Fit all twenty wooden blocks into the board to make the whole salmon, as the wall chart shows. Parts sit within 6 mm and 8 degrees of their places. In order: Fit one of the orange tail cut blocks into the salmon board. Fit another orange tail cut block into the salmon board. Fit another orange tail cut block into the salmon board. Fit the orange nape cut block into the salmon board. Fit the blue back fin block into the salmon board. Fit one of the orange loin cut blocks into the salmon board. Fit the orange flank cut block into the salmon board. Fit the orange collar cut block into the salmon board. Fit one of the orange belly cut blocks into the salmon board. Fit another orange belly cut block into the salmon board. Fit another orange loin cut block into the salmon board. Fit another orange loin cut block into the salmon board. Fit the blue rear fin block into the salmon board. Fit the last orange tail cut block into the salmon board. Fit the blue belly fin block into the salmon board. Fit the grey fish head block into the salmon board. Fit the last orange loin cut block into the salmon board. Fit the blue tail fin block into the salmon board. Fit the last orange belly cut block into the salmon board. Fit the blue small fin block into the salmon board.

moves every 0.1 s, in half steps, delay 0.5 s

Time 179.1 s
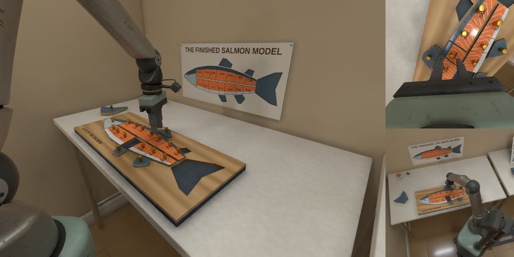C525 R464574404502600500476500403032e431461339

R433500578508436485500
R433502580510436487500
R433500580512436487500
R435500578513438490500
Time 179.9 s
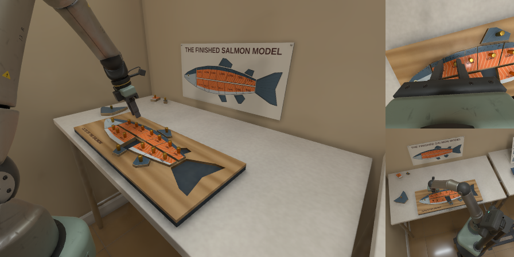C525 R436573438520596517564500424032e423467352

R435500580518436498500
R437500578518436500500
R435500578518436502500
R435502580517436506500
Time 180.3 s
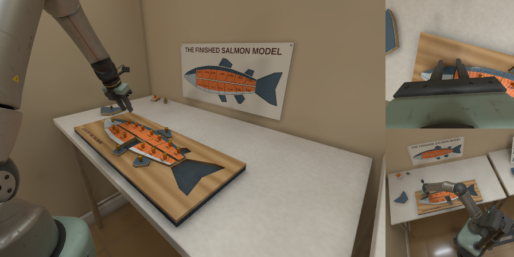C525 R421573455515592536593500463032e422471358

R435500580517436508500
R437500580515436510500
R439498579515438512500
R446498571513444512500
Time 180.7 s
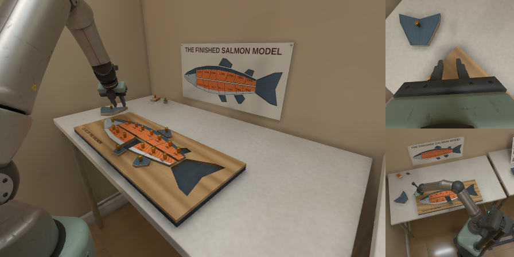C525 R406573473495587550599499511032e429479367

R454500560511452512500
R466502540507468509500
R483504522503482504500
R493498509502492502500
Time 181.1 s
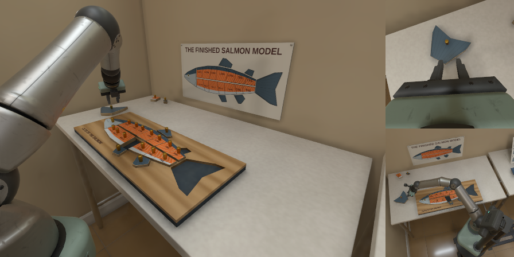C525 R392573490466580550583500556032e442500380

hold
hold
hold
R502514502
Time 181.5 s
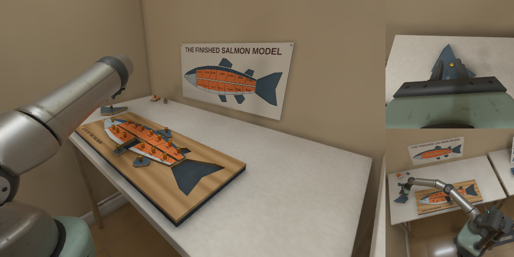C525 R382573503444573540558500581032e437526392

R502530502
R502542500
R502544500
R502536500
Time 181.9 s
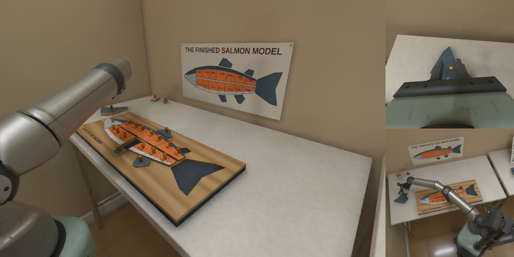C525 R381573505442572538555500584032e433529394

R498526500
R500516500
R500508500
R500502500
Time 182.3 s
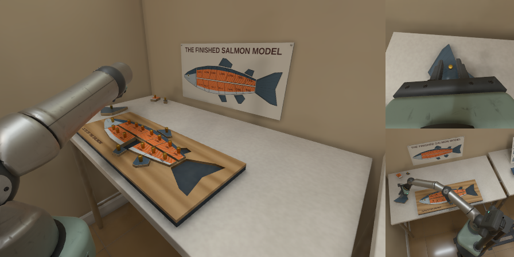C525 R381579505442572538555500584032e434532394

hold
R500500500500500500468
hold
hold
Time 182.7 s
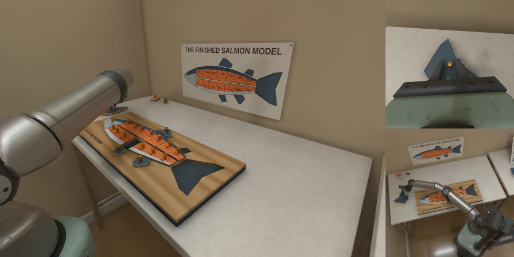C525 R381585505442572538555500583032e435534394

hold
hold
hold
R500490500
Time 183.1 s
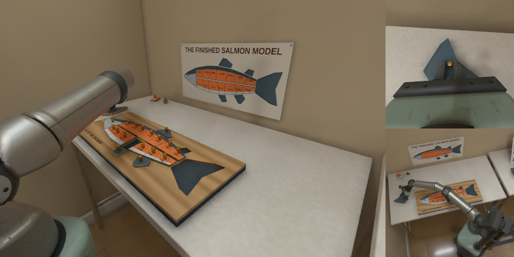C525 R381585505442572538555500583012e435535394

R500482500500504500500
R500480498500518500500e526466487
R501484494500534500500
R501488492500550500500
R502498488500562500500
R502502486500564500500
R504500486498562500500
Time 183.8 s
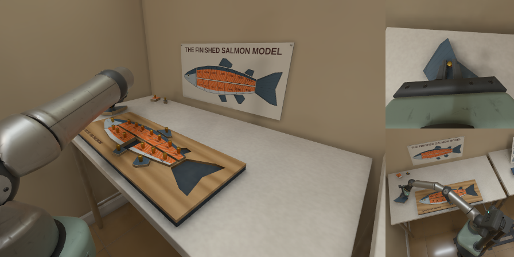C525 R381583505443572539556500583012e435533394

R505498491498562500500e367426472
R505496491500564500500e359450471
R506494489500568500500e354476472
R504494488500570498500e360502475
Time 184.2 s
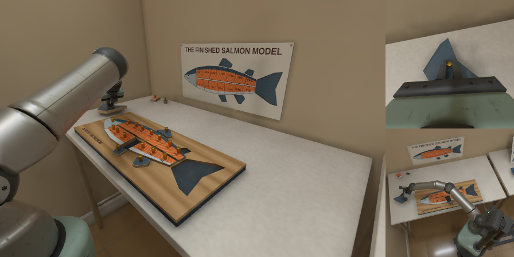C525 R381582503460572557582500558012e437515389

R502494488500570498500e377524482
R500498488500570498500e398544492
R500500486500572498500e425558504
R498500486500572498500
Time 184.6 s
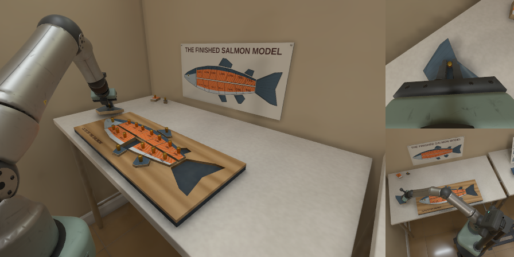C525 R382582501490573568599501515012e411499383

R500502486500566500500
R496508485500556500500
R498512488500540498500
R499516492500522500500
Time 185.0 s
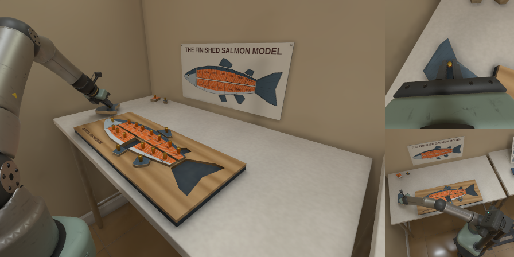C525 R384581498525573564593500463012e386502379

R501516496500510500500
R498514500
R498510500
R500504500
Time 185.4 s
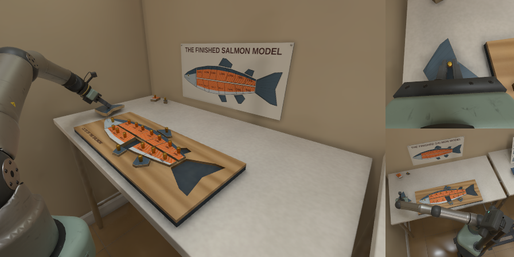C525 R384581495553572545564500423012e378519384

R498502500
hold
hold
R500502500500500500512
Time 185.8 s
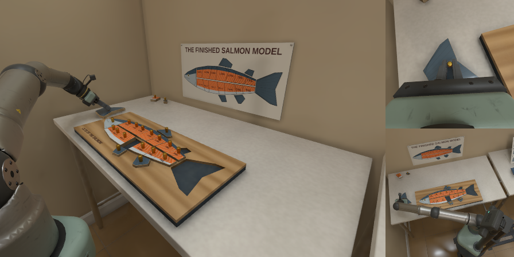C525 R384585494558572539556500417012e378528386

hold
hold
hold
hold
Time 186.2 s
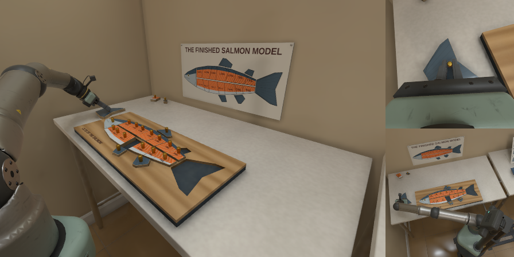C525 R384585494558572539556500417012e378528386

R500496500
R500488500
R500476500498498500500
R500464500496494497508
R500456500489482492500
R500456500478466485500
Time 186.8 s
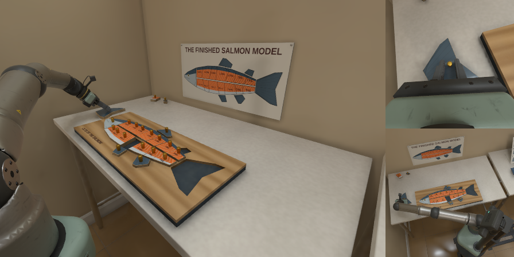C525 R384586494558572539556500417024e377529386

R500468500467452475500
R500482500462440471500
R500490500458436468500
R500492500458434466500
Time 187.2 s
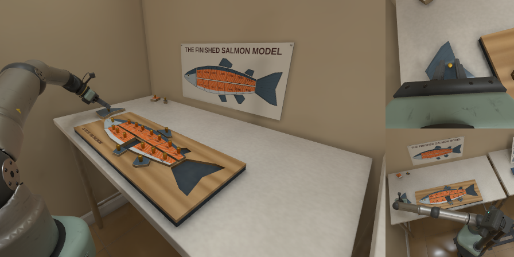C525 R384581494557572539558498418026e378526386

R500496500458434464500
R500494500461436462500
R500496500463436459500
R498496500466436455500
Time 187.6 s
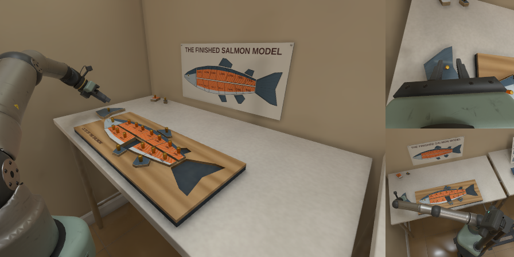C525 R384574494555572542579471446032e379518384

R498498500468438449500
R500500500471440444500
R500500500474442440500
R498500500476444438500
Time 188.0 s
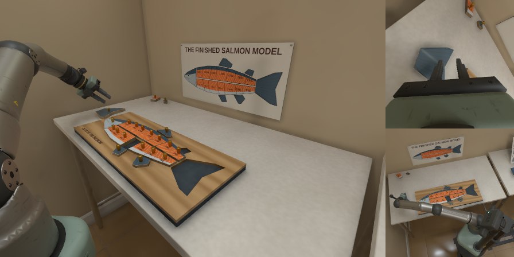C525 R384572494552572546580440502032e381513383

R500502500477448434500
R498504500477450432500
R498506500475454432500
R500506500475458430500
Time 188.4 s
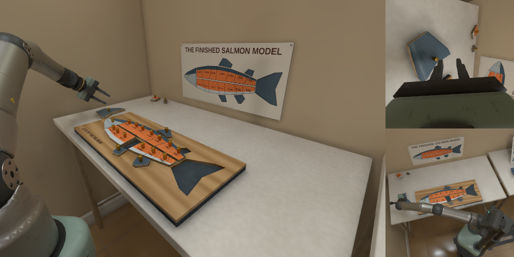C525 R384572494554564555540423549032e379508380

R500508500475460430500
R498508500473464434500
R500506500472470440500
R500506500474474450500
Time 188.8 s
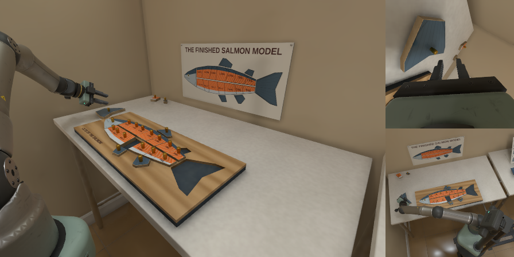C525 R383572494557547567477430568032e374506376

R500504500482484467500
R500502500490492483500
hold
hold
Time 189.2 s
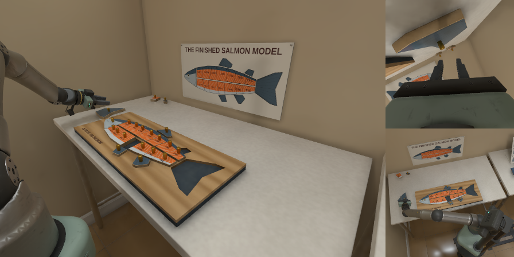C525 R383574494555533577429470564032e369508374

R500512500
R500524500
R500532500e501516508
R498532500
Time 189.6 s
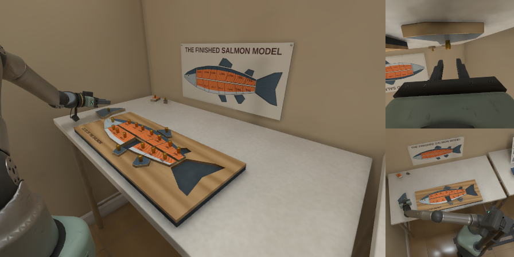C525 R383575494553529580417500555032e368508373

R500528500
R500522500
R502512500
hold
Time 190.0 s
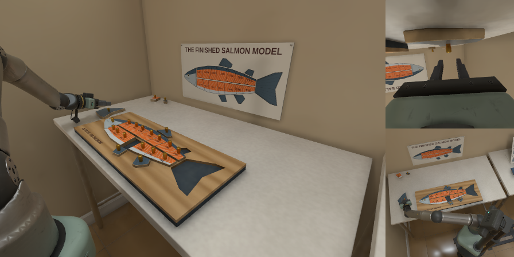C525 R383578494553529580417500555032e367510374

R500502500
R500502500500500500468
hold
hold
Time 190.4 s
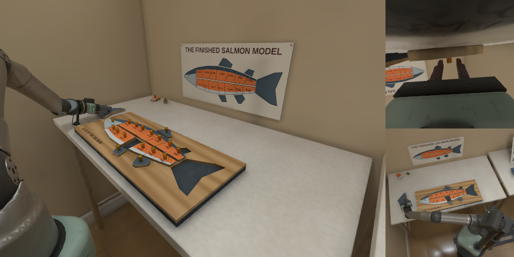C525 R383583494553529580417500555032e367513375

hold
hold
hold
R500492500
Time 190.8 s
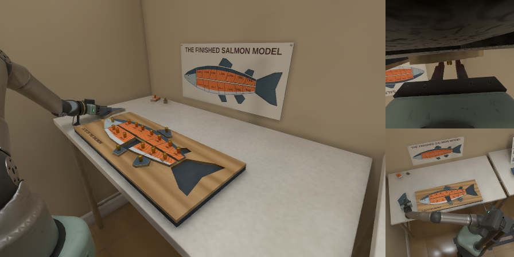C525 R383584494553529580417500555013e367514376

R500480500
R505466505
R515462510
R533472525500498500500
R550488537500496500500
R562496547500494500500
R566498551
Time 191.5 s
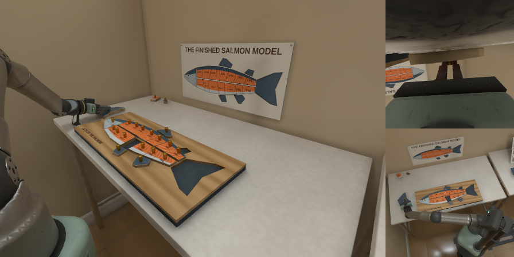C525 R383583494553529580417500555012e367513375

R570500552500494500500
R569500554
R570498552502494500500
R570500552502494500500
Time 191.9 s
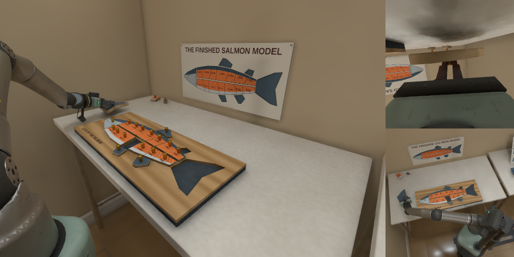C525 R390577499552529580416500554012e372511377

R572498552500494500500
R569498554500494500500
R569500554500494500500
R567500553500494500500
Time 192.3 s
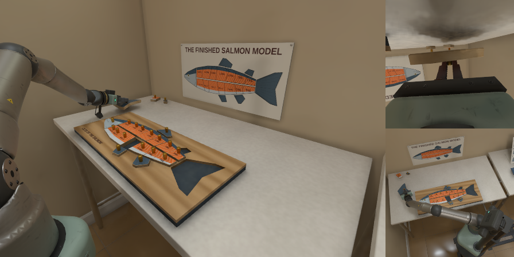C525 R405577511549530582414500551012e381515384

R562500549502494500500
R553500541
R535506527500496498500
R518510515
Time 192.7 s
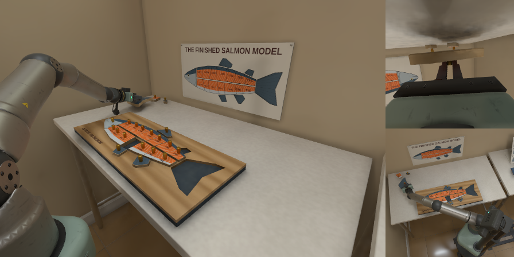C525 R421577522546529584412500548012e392522390

R503506506
hold
hold
hold
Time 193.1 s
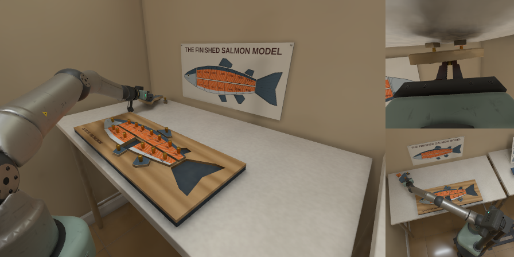C525 R435577533543529586411500545012e407534396

R504500499502504502500
R506500497502506502500
R508500497500506500500
R508500497500506498500
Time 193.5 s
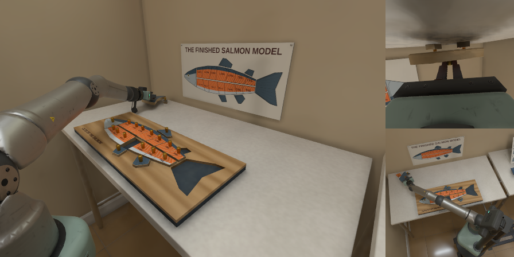C525 R437579535542529586410501543012e410539396

R509500495500506500500
R509500493500506500500
R512498487500508500500
R515500482500510500500
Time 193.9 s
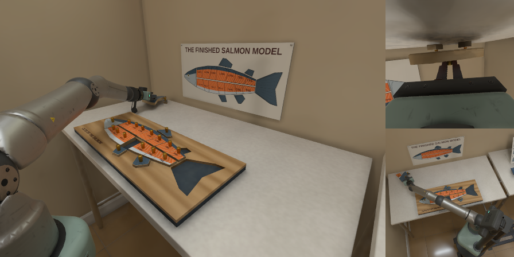C525 R438579534544529585411500546012e410539396

R518498474500514500500
R523500467500518500500
R523498461500520500500
R524498457500520500500
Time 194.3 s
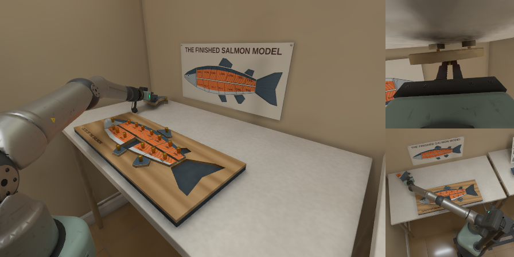C525 R440579533548529583414500550012e410540397

R524500455500520500500
R524500455500520500500
R524498455500522500500
R524500455500522500500
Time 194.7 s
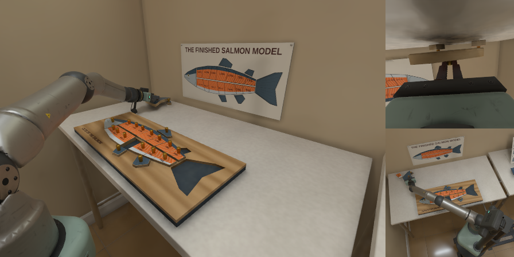C525 R444579527557529577420500560012e408535396

R524500453500516500500
R527500451500510500500
R525498447500506500500e490454485
R524500445
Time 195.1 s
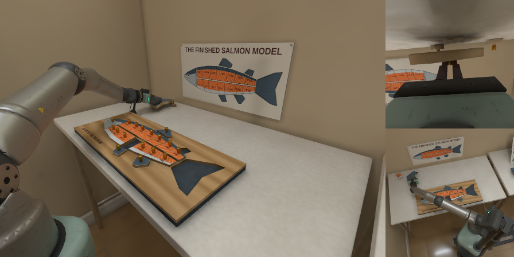C525 R450579517568529567430500571012e404528394

R525500447
R523500453
R519500460
R517500466
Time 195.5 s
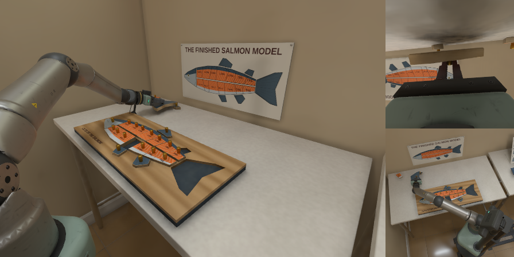C525 R455579506575529560437500578012e401521392

R512500471
R509498479
R506500487
R505502493
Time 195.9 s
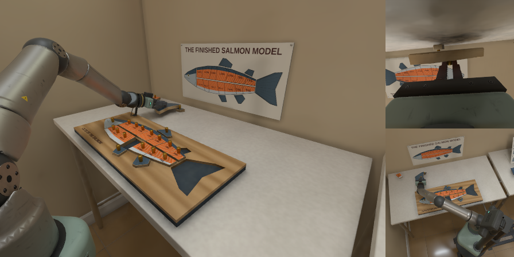C525 R460579495575529560438500578012e398512388

hold
R500498500
hold
hold
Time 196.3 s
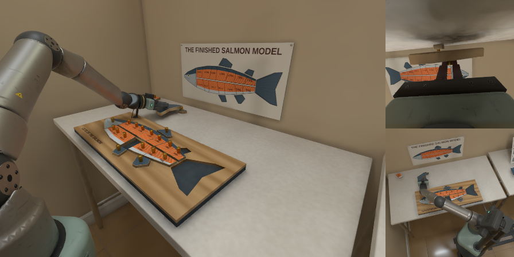C525 R463579490575529560438500578012e396508386

R497496504
R495492505
R495486505
R493480509500498500500
R483476522500494500500
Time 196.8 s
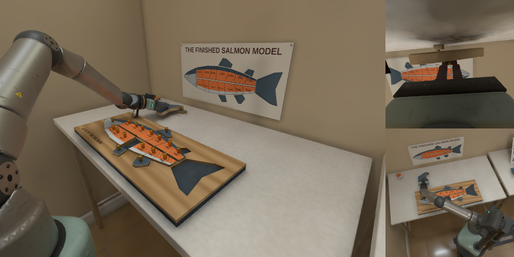C525 R463579489575529559438500578012e396508385

R469478538500490500500
R457486553502488500500
R449496562502486500500
R447500565500484498500
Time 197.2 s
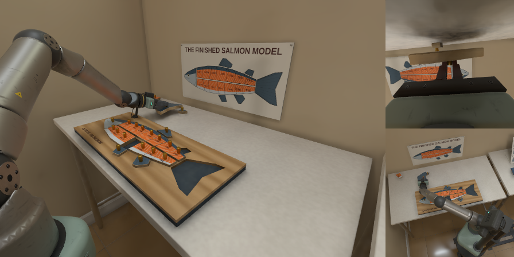C525 R462577490575529560438500578012e396507385

R445500565500484498500
R445498567500484500500
R445498567500484500500
R445500567500482500500
